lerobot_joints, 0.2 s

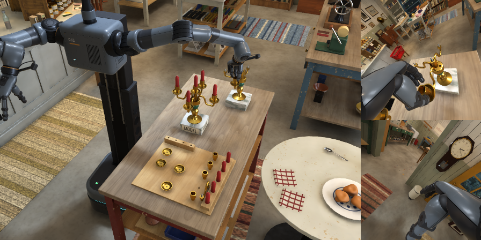R joints 79 44 -46 90 -123 92 -128, 606 -26 424, 0 0 -100, 100 0 0, 96, tips 17 -13 122, 29 106 123, 6 107 125, -18 107 121. L joints -39 117 -104 76 20 59 -91, -226 704 251, 4 8 -100, 82 57 8, 34, tips 18 -22 123, 26 -72 125, 6 -72 125, -13 -41 59. Torso joints 792. Base. Camera 1337 959 1205, -73 -27 -63, -35 94 0
{"right_j1.pos": 78.7, "right_j2.pos": 44.4, "right_j3.pos": -46.3, "right_j4.pos": 89.5, "right_j5.pos": -123.4, "right_j6.pos": 92.0, "right_j7.pos": -127.7, "right_grip.pos": 100, "right_thumb_x.pos": 16.9, "right_thumb_y.pos": -12.7, "right_thumb_z.pos": 121.9, "right_index_x.pos": 29.1, "right_index_y.pos": 106.0, "right_index_z.pos": 123.5, "right_middle_x.pos": 5.6, "right_middle_y.pos": 107.0, "right_middle_z.pos": 124.6, "right_ring_x.pos": -18.0, "right_ring_y.pos": 106.8, "right_ring_z.pos": 121.1, "left_j1.pos": -39.4, "left_j2.pos": 116.7, "left_j3.pos": -104.0, "left_j4.pos": 75.6, "left_j5.pos": 19.5, "left_j6.pos": 58.5, "left_j7.pos": -91.2, "left_grip.pos": 36, "left_thumb_x.pos": 17.9, "left_thumb_y.pos": -21.6, "left_thumb_z.pos": 123.2, "left_index_x.pos": 25.8, "left_index_y.pos": -72.1, "left_index_z.pos": 124.5, "left_middle_x.pos": 5.6, "left_middle_y.pos": -72.4, "left_middle_z.pos": 124.8, "left_ring_x.pos": -13.4, "left_ring_y.pos": -41.3, "left_ring_z.pos": 59.5, "t1.pos": 792.0, "forward.pos": 0.0, "left.pos": 0.0, "turn_left.pos": 0.0}

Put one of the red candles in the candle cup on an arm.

{"right_j1.pos": 78.5, "right_j2.pos": 44.5, "right_j3.pos": -46.3, "right_j4.pos": 89.7, "right_j5.pos": -123.5, "right_j6.pos": 91.9, "right_j7.pos": -127.6, "right_grip.pos": 100, "right_thumb_x.pos": 16.8, "right_thumb_y.pos": -12.7, "right_thumb_z.pos": 121.9, "right_index_x.pos": 29.1, "right_index_y.pos": 105.9, "right_index_z.pos": 123.5, "right_middle_x.pos": 5.6, "right_middle_y.pos": 107.0, "right_middle_z.pos": 124.6, "right_ring_x.pos": -18.0, "right_ring_y.pos": 106.8, "right_ring_z.pos": 121.1, "left_j1.pos": -35.0, "left_j2.pos": 119.8, "left_j3.pos": -110.2, "left_j4.pos": 75.8, "left_j5.pos": 19.1, "left_j6.pos": 62.2, "left_j7.pos": -92.0, "left_grip.pos": 39, "left_thumb_x.pos": 17.0, "left_thumb_y.pos": -19.4, "left_thumb_z.pos": 123.2, "left_index_x.pos": 26.2, "left_index_y.pos": -73.9, "left_index_z.pos": 124.5, "left_middle_x.pos": 5.6, "left_middle_y.pos": -73.7, "left_middle_z.pos": 124.8, "left_ring_x.pos": -13.5, "left_ring_y.pos": -40.2, "left_ring_z.pos": 64.9, "t1.pos": 793.7, "forward.pos": 0.0, "left.pos": 0.0, "turn_left.pos": 0.0}
